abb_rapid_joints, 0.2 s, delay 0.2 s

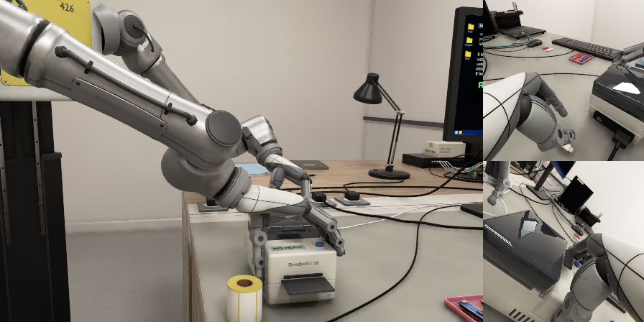R joints 73 27 -94 62 -126 10 -145, 732 44 813, 25 17 -95, 66 69 29, 104, tips 8 -12 132, 24 118 132, 6 113 135, -12 115 131. L joints 14 44 -37 110 18 -49 80, 621 229 820, 16 -51 -85, -96 -28 -1, 12, tips 15 -31 134, 17 -71 135, 7 -47 80, -11 -44 71. Torso joints 758. Camera 980 -477 1063, -56 82 -16, 82 57 1
T_ROB_R: MoveAbsJ [73.4,27.3,-94.4,62.0,-125.6,10.1,-145.1], vmax, fine, tool0;
T_ROB_R: g_MoveTo 103.7;
T_ROB_R: Set_thumb [8.5,-12.2,132.1];
T_ROB_R: Set_index [23.9,118.4,132.0];
T_ROB_R: Set_middle [5.8,113.1,134.6];
T_ROB_R: Set_ring [-12.3,115.3,130.5];
T_ROB_L: MoveAbsJ [14.1,44.0,-37.2,109.6,17.9,-49.1,80.5], vmax, fine, tool0;
T_ROB_L: g_MoveTo 12.0;
T_ROB_L: Set_thumb [15.3,-30.7,134.3];
T_ROB_L: Set_index [16.8,-70.7,134.9];
T_ROB_L: Set_middle [6.8,-47.2,80.4];
T_ROB_L: Set_ring [-11.2,-43.5,71.0];
Set_torso [758.2];

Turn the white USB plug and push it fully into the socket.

T_ROB_R: MoveAbsJ [73.7,27.1,-94.9,61.7,-125.1,9.7,-145.1], vmax, fine, tool0;
T_ROB_R: g_MoveTo 96.9;
T_ROB_R: Set_thumb [19.5,39.8,134.0];
T_ROB_R: Set_index [22.4,88.5,138.1];
T_ROB_R: Set_middle [5.7,101.1,135.4];
T_ROB_R: Set_ring [-12.5,107.9,132.5];
T_ROB_L: MoveAbsJ [23.4,57.4,-46.5,106.0,46.0,-33.2,59.1], vmax, fine, tool0;
T_ROB_L: g_MoveTo 12.3;
T_ROB_L: Set_thumb [15.1,-30.7,134.2];
T_ROB_L: Set_index [16.6,-71.0,134.9];
T_ROB_L: Set_middle [6.8,-47.1,79.6];
T_ROB_L: Set_ring [-11.2,-43.7,70.4];
